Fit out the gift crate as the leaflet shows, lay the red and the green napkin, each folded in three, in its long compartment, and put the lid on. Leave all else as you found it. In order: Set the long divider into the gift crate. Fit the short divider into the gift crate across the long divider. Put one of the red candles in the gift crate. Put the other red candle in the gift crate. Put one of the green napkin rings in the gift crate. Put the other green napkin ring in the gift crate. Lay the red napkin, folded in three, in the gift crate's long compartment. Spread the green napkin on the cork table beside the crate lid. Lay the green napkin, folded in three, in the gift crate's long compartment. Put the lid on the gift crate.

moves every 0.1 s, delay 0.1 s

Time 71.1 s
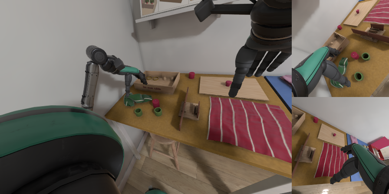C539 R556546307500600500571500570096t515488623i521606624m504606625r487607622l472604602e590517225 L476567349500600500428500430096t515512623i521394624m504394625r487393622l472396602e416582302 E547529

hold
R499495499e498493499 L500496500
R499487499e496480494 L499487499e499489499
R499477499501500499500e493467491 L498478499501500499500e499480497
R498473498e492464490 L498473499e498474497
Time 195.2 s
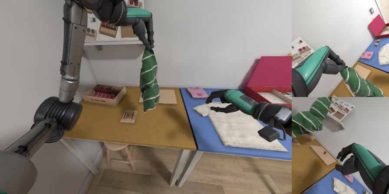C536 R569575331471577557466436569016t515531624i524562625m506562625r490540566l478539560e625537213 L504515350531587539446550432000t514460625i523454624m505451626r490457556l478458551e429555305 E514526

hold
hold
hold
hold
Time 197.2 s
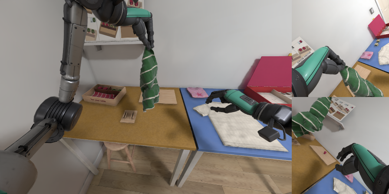C536 R569575331471577557466436569016t515531624i524562625m506562625r490540566l478539560e625537213 L504515350531587539446550432000t514460625i523454624m505451626r490457556l478458551e429555305 E514526

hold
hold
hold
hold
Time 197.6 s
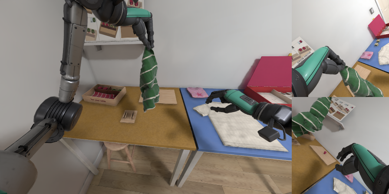C536 R569575331471577557466436569016t515531624i524562625m506562625r490540566l478539560e625537213 L504515350531587539446550432000t514460625i523454624m505451626r490457556l478458551e429555305 E514526

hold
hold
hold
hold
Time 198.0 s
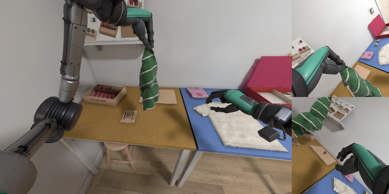C536 R569575331471577557466436569016t515531624i524562625m506562625r490540566l478539560e625537213 L504515350531587539446550432000t514460625i523454624m505451626r490457556l478458551e429555305 E514526

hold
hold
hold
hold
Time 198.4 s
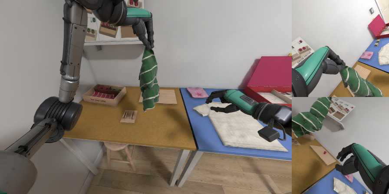C536 R569575331471577557466436569016t515531624i524562625m506562625r490540566l478539560e625537213 L504515350531587539446550432000t514460625i523454624m505451626r490457556l478458551e429555305 E514526

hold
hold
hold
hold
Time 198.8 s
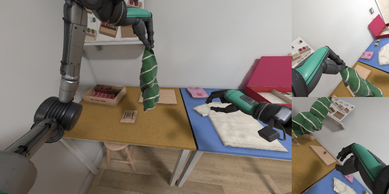C536 R569575331471577557466436569016t515531624i524562625m506562625r490540566l478539560e625537213 L504515350531587539446550432000t514460625i523454624m505451626r490457556l478458551e429555305 E514526

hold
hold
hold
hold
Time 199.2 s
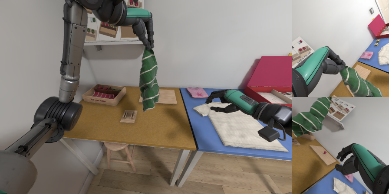C536 R569575331471577557466436569016t515531624i524562625m506562625r490540566l478539560e625537213 L504515350531587539446550432000t514460625i523454624m505451626r490457556l478458551e429555305 E514526

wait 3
Re501506499
Re501508498
Re500510498
Re500515497
Re500519497
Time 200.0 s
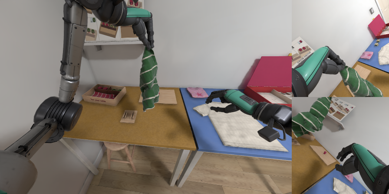C536 R569575331471577557466436569016t515531624i524562625m506562625r490540566l478539560e625537213 L504515350531587539446550432000t514460625i523454624m505451626r490457556l478458551e429555305 E514526

Re500523496
Re499527495
Re499531495
R500499500500500501500e499535494
Re498540493
Re498545492 Le501501500
Re497540489
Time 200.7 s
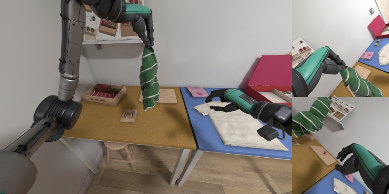C536 R568575331471577557467436569016t515531624i524562625m506562625r490540566l478539560e626537213 L503513349531587539446550432000t514460625i523454624m505451626r490457556l478458551e429553305 E514526

Re495531490
R505508495e495538492
Re495533492
Re494529494
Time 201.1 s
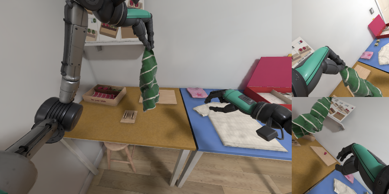C536 R568575331471577557465436568016t515531624i524562625m506562625r490540566l478539560e625550212 L504515350531586539446550432000t514460625i523454624m505451626r490457556l478458551e429556305 E514526

Re493527497
Re491529499
R500500499e488534499
Re484538500
